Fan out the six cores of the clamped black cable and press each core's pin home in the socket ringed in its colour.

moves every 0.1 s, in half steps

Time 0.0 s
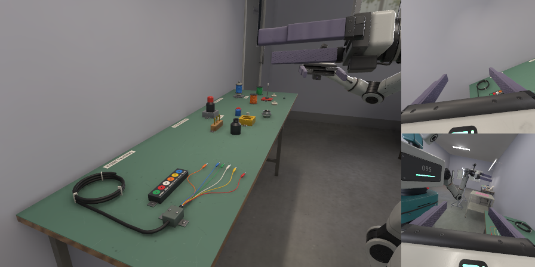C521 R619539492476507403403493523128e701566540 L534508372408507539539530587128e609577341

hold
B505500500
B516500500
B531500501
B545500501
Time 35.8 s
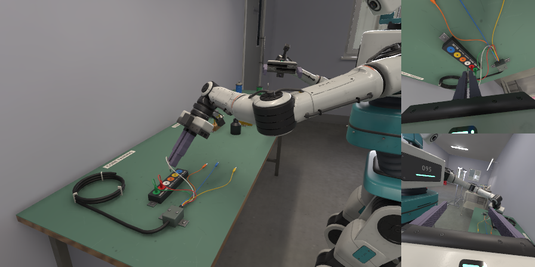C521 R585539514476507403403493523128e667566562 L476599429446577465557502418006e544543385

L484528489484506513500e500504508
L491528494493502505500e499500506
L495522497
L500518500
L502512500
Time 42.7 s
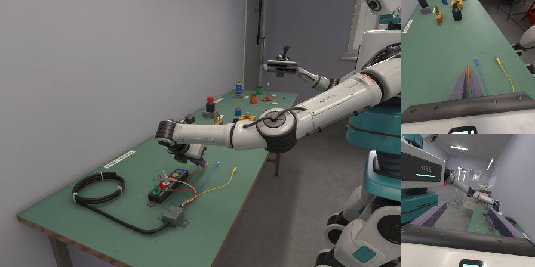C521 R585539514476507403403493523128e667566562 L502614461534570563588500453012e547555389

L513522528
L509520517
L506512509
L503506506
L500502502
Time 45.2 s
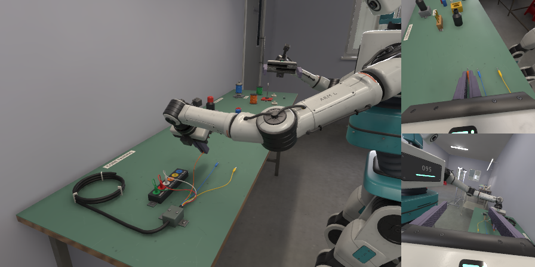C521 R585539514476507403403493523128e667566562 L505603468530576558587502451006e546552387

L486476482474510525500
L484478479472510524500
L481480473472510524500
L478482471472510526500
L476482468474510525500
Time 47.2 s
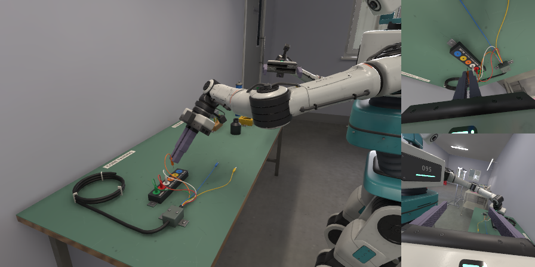C521 R585539514476507403403493523128e667566562 L478599435446577467555502416006e542540388

L492528489485506515500
L495530495495502505500
L497524496
L500518498
L500512500
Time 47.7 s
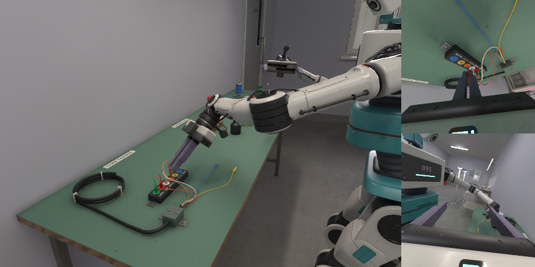C521 R585539514476507403403493523128e667566562 L477605434440571463552500415006e543544390

L500510500
L500508500
L502508500
L500508502
L500508500
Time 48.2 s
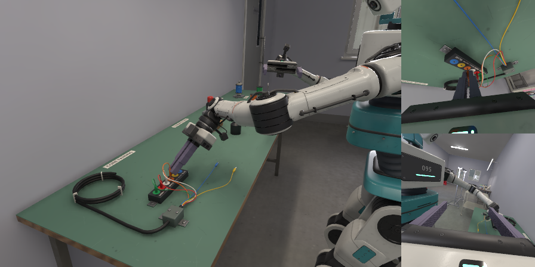C521 R585539514476507403403493523128e667566562 L477607434440571463552500415006e543545390

hold
hold
L500510500
L502516500
L502522500501500496500
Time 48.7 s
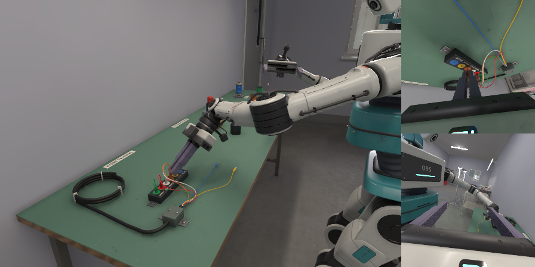C521 R586539514476507403403493523128e667566562 L477608434440571463552500415006e543545390

L502524498
L504526497
L504530497501502494500
hold
hold
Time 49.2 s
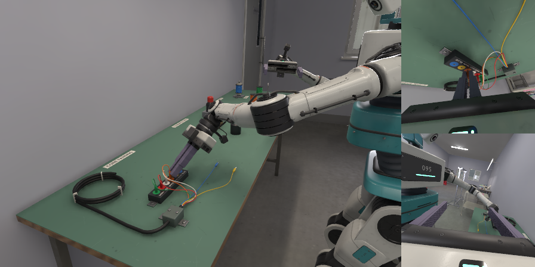C521 R586539514476507403403493523128e667566562 L477610434439570463552500415006e544546390

L504520499501500494500
L504512499501500496500
L502508500502500498500
L502506500
hold
L500504500500500498500
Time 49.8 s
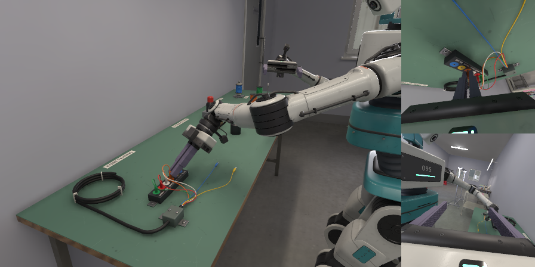C521 R585539514476507403403493523128e667566562 L477610434440571463552500415006e544545390

hold
hold
L502502500
L502500500500500500510
L502500500500500498506
hold
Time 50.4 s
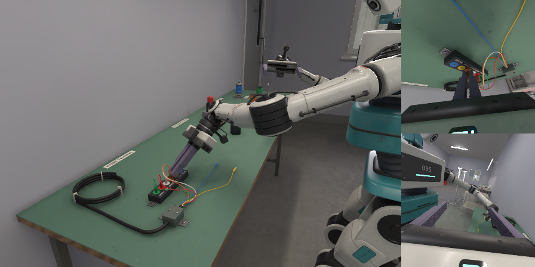C521 R585539514476507403403493523128e667566562 L477610434440571463552500415006e543545390

hold
L500500500502500500500
L498498500506500491500
L500496500513500481500
L500494500518500474500
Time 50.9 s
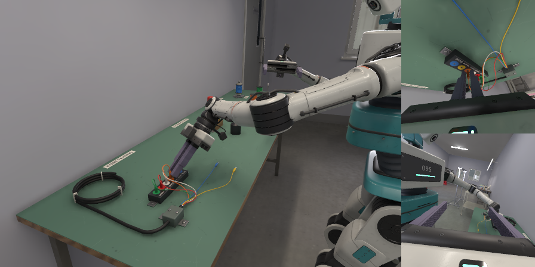C521 R585539514476507403403493523128e667566562 L477609434445577467552500415012e543544389

L500492500519500470500
L500492502520500468500
L500494500519500470500
L500496500516500475500
L500496502511500482500
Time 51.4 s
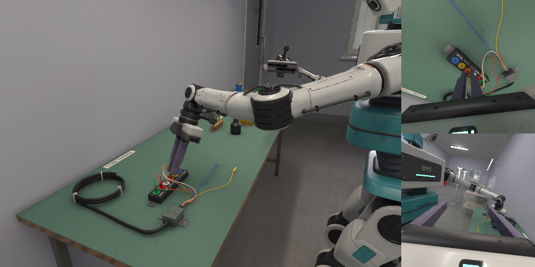C521 R585539514476507403403493523128e667566562 L477608434469593481552500415012e543540386

L500498502506500491500
hold
hold
L500500498500500500487
hold
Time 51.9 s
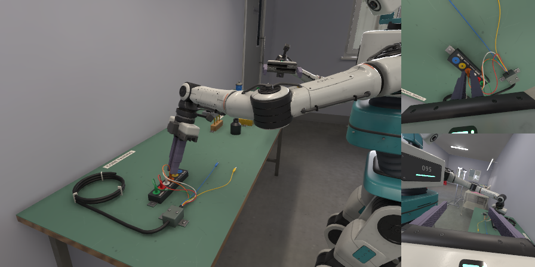C521 R585539514476507403403493523128e667566562 L477607434473595484552500415012e542540387

L500500500
hold
hold
hold
hold
L499514496
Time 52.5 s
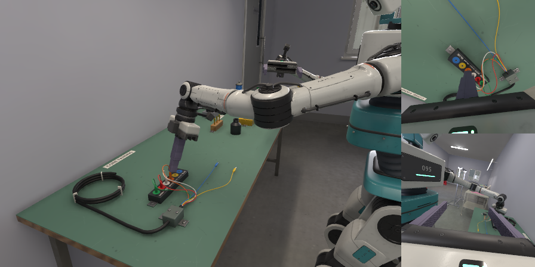C521 R586539514476507403403493523128e667566562 L477607434473595484552500415000e542539387

L499522496499500496500
L501530494
L500538492499500494500
L500542492499500494500
L500546490499500494500
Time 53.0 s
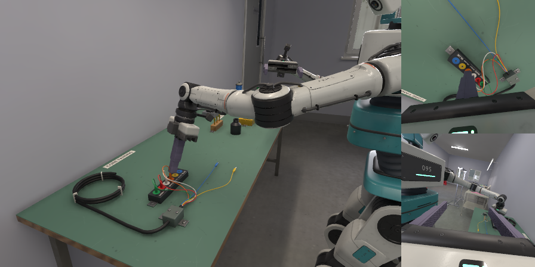C521 R586538514476507403403492523128e667566562 L477608434474595484552500415000e542540388

L502548489
hold
L500540492
L500534492499500496500
L501528494
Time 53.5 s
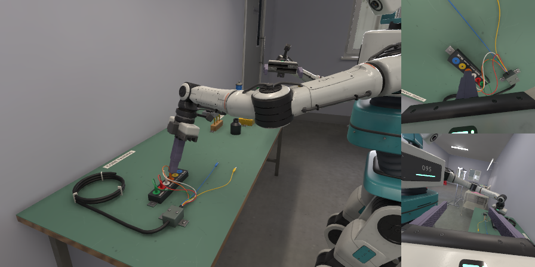C521 R586539514476507403403493523128e667566562 L477608434474595484552500415000e542540387

L499522494500500498500
hold
hold
L500512498500500498500
L500502498500500500513
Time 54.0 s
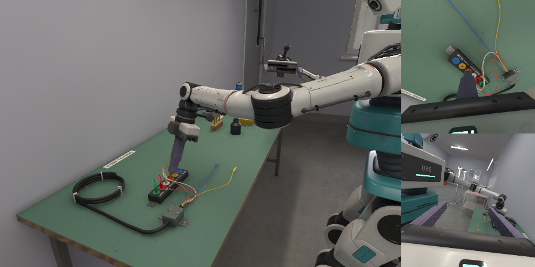C521 R586539514476507403403493523128e667566562 L477607434473595484552500415000e542540387

L500500500
hold
hold
L502498502
L509480502502498498500
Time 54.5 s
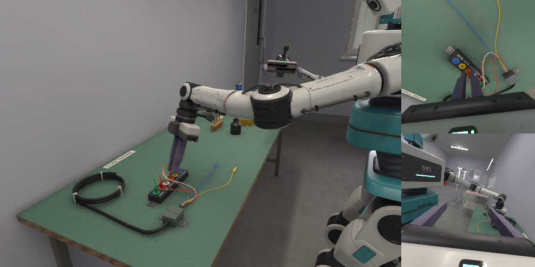C521 R585539514476507403403493523128e667566562 L477607434473595484552500415013e542540386

L515462505505496495500
L524458508512492490500
L532462508519488484500
L538470507523484479500
L544478508525484479500
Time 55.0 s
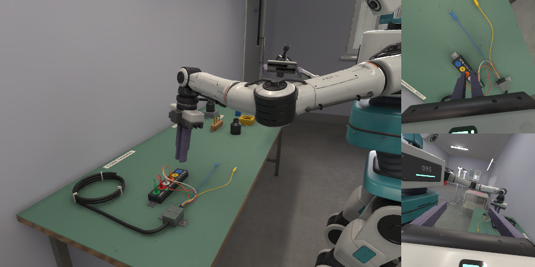C521 R585539514476507403403493523128e667566562 L486597436488599497561505421013e543536382

L550488509525484479500
L557492510525484479500
L559498509523484479500
L559504509523486479500
L559508511525486479500
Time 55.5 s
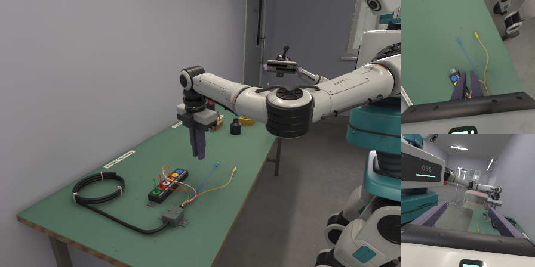C521 R585539514476507403403493523128e667566562 L502596439505598519573509433013e546538371

L561512509525484479500
L561516509525484479500
L557520510525486479500
L553522510525486479500
L551524511523484479500
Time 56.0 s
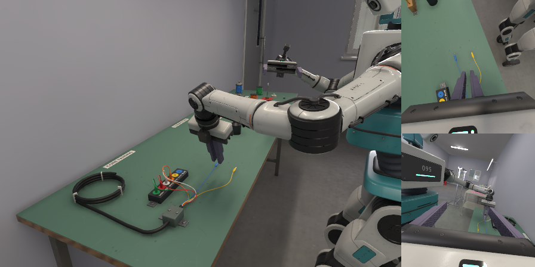C521 R585539514476507403403493523128e667566562 L517601441519589542584508447013e554541358

L545526512523484479500
L541528513525486479500
L533528512525486479500
L522528510523486481500
L514524510516490487500
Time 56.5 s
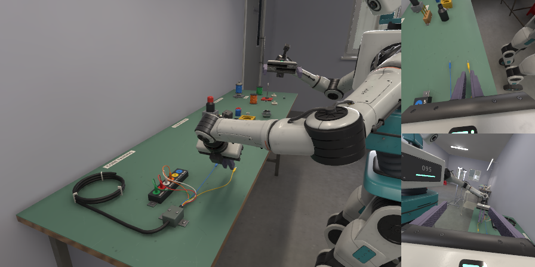C521 R585539514476507403403493523128e667566562 L526608444527573563592501460013e560543350

L508518509509494492500
hold
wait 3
L502502500
hold
hold
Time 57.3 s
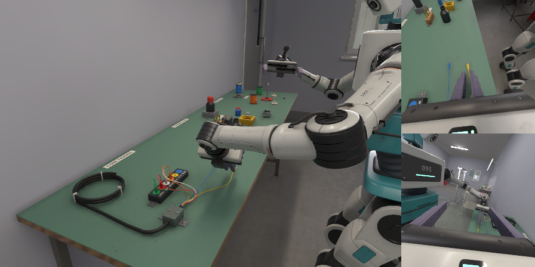C521 R585539514476507403403493523128e667566562 L527610445527571565592500461013e561544350

hold
L507508517
L515516536
L518522541
L517524536500498500500
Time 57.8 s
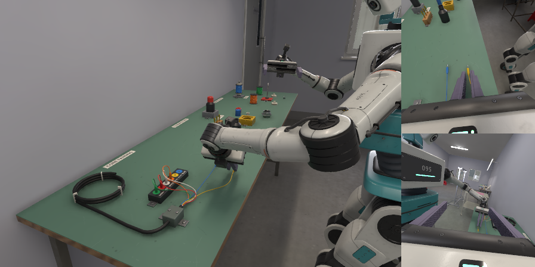C521 R585539514476507403403493523128e667566562 L530614452527571565592500461013e560547353

L513522528
L510518519
L504512509
L501508504
hold
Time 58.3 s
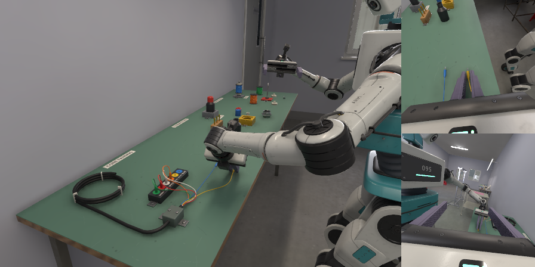C521 R585539514476507403403493523128e667566562 L532617456527571565593500462013e559550355

hold
L500500500500500500487
hold
hold
L502502500
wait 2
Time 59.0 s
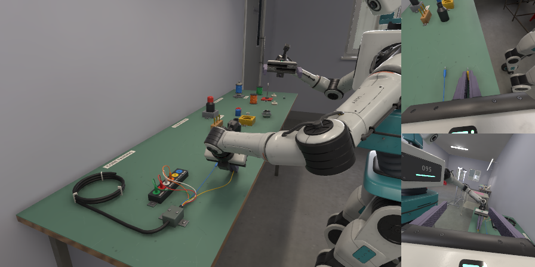C521 R585539514476507403403493523128e667566562 L532617456527571565593500462006e559550355

L500502500
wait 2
L498488498496502503500
L495476497493504505500
L491466496486506513500
L486462492479510520500
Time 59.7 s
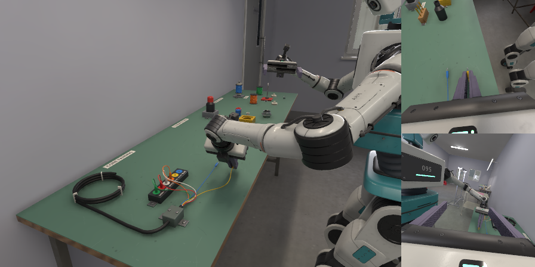C521 R585539514476507403403493523128e667566562 L531612455524577559591503459006e558547355

L478462490474512523500
L471466489473510521500
L468468490473510521500
L466470490473512521500
L461472489474512523500
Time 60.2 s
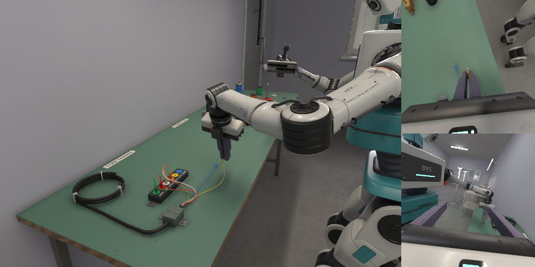C521 R585539514476507403403493523128e667566562 L523604452512592538585510448006e552543362

L457474488476510523500
L455476486476510523500
L452480485473512521500
L451482487473512521500
L451484487474510523500
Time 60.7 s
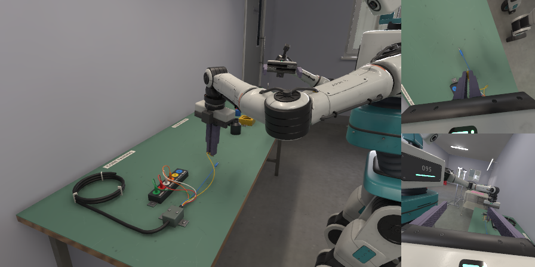C521 R585539514476507403403493523128e667566562 L511597449495599514576513437006e546540372

L451488487474510523500
L448490485474512523500
L448494485476510523500
L451496487476510523500
L453500486474512523500
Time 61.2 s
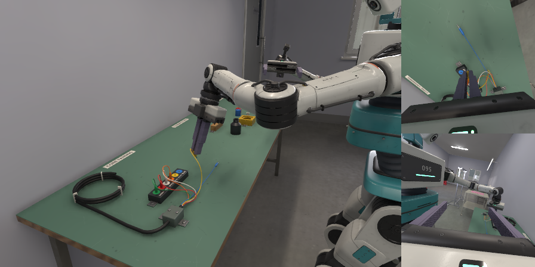C521 R585539514476507403403493523128e667566562 L495595444471595490565512425006e543537381

L455502488474512523500
L457506490476510523500
L459510489476510523500
L463514489474512523500
L468516490474512523500
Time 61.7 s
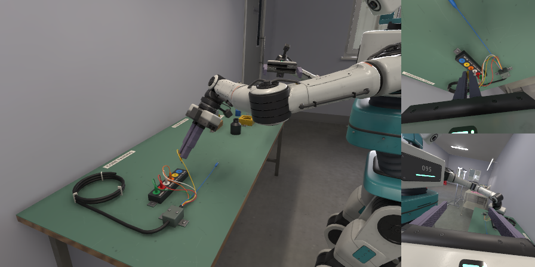C521 R585539514476507403403493523128e667566562 L485597442452584474556506417006e542538388

L474520491476510523500
L478524494477510521500
L485526497484506513500
L492528500
L498524498
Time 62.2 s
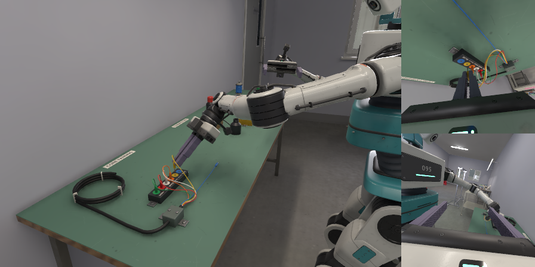C521 R585539514476507403403493523128e667566562 L480604440438570464550500413006e542542393

L500516500
L500510500500502500500
L500510500
L500510498
L500508500
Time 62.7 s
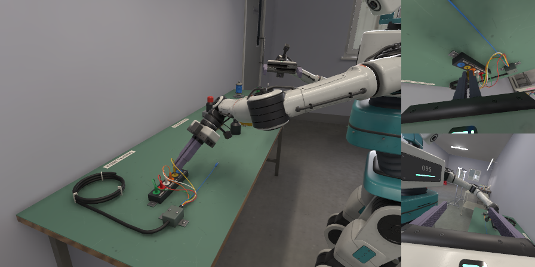C521 R585539514476507403403493523128e667566562 L480607440438570465549500413006e542543394

L500506500
L500506500
L500506500
hold
hold
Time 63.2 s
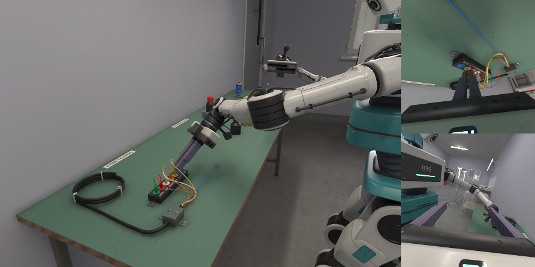C521 R585539514476507403403493523128e667566562 L480608440438570465549500413006e543543394

L502510500
L502516500502500498500
L504520499501500496500
L504522497501500494500
L504526497
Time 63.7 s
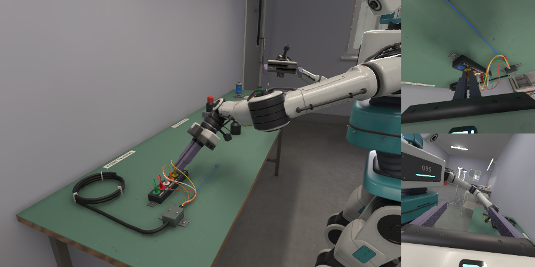C521 R586539514476507403403493523128e667566562 L480609440438570465549500413006e543544394

L504528497
L504528497501500494500
hold
L502512498501500496500
L502504498500500498500
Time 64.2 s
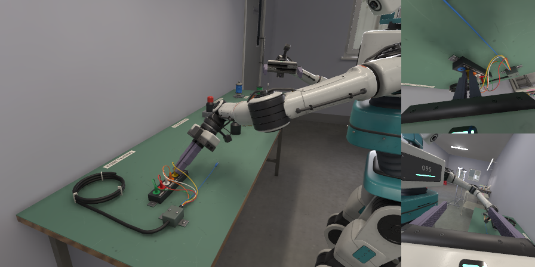C521 R586539514476507403403493523128e667566562 L480611440438570465549500413006e543545394

L500500498500500500500
L500498500
L500496500
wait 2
L500496500500500502510
L500496500500500502506
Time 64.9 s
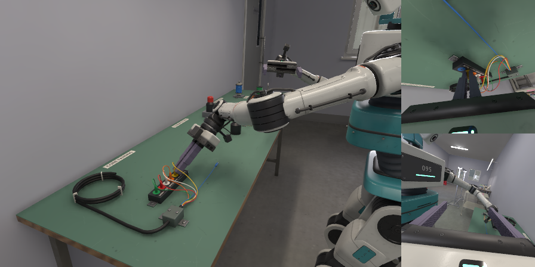C521 R585539514476507403403493523128e667566562 L480611440438570465549500413006e543544394

hold
hold
hold
hold
hold
L500502500
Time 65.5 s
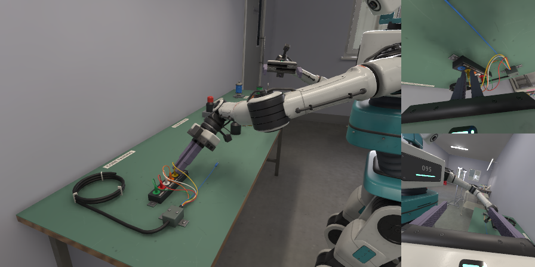C521 R585539514476507403403493523128e667566562 L480610440438570465549501413012e543544394

L507492503500500498500
L516476507503498495500
L523464512510494490500
L525466514519492482500
L527474513526490477500
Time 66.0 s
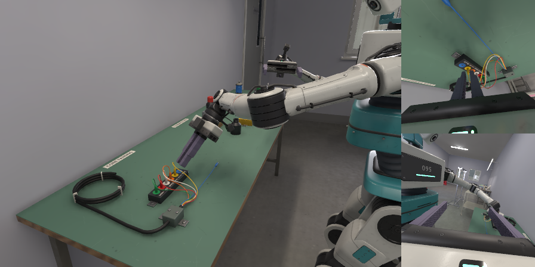C521 R585539514476507403403493523128e667566562 L484604443445577469552503415012e542541392

L527478513528488474500
L527482513528488474500
L527486513526490477500
L529490513526490477500
L529494511526488475500
